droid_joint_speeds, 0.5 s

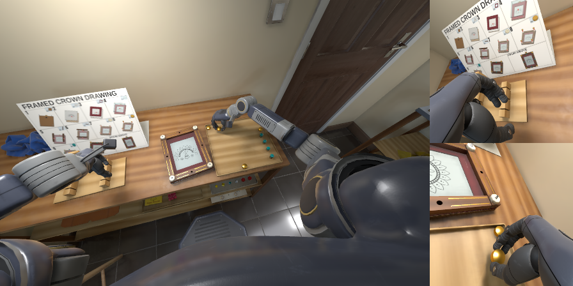R joints 42 54 -79 70 70 -53 -29, 578 -150 847, 0 0 -100, 67 74 0, 18, tips 15 29 125, 24 62 126, 6 64 125, -10 41 59, -21 40 54. L joints 83 95 -102 134 47 -75 91, 373 310 1001, 0 0 -100, -87 -50 0, 35, tips 15 -22 124, 24 -71 125, 7 -72 125, -10 -40 66, -21 -39 60. Torso joints 620. Base. Head -13 57. Camera 101 -16 1467, 52 -12 -84, -22 -97 0

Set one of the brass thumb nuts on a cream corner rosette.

[-0.47, 0.18, 0.05, 0.06, -0.21, -0.04, 0.62, 0.96, 0.000, 0.000, 0.000, 0.000, 0.000, 0.000, 0.000, 0.000, 0.000, 0.000, 0.000, 0.000, 0.000, 0.000, 0.000, 0.00, 0.01, 0.01, 0.00, 0.01, 0.00, 0.00, 0.64, 0.000, 0.000, 0.000, 0.000, 0.000, 0.000, 0.000, 0.000, 0.000, 0.000, 0.000, 0.000, 0.000, 0.000, 0.000, -0.002, 0.000, 0.000, 0.000, 0.00, 0.00]
